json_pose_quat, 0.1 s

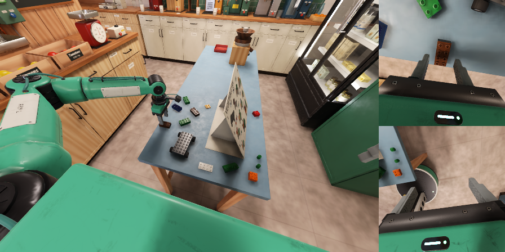R 401 -422 272, 0 0 -100, 0 -100 0, 110. L 548 302 59, 0 0 -100, -100 -3 0, 52. Base. Head 17 50. Camera 127 23 571, 61 19 -76, 30 -95 0
{"right": {"position": [0.401, -0.422, 0.272], "rotation": [0.000, -1.000, 0.000, 0.001], "gripper": 0.110}, "left": {"position": [0.548, 0.302, 0.059], "rotation": [0.000, -0.718, 0.696, 0.001], "gripper": 0.052}, "base": [0.000, 0.000, 0.000], "head": [0.302, 0.868]}

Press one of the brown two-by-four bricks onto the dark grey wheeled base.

{"right": {"position": [0.402, -0.422, 0.272]}, "left": {"position": [0.548, 0.301, 0.050], "rotation": [0.000, -0.719, 0.695, 0.001]}}
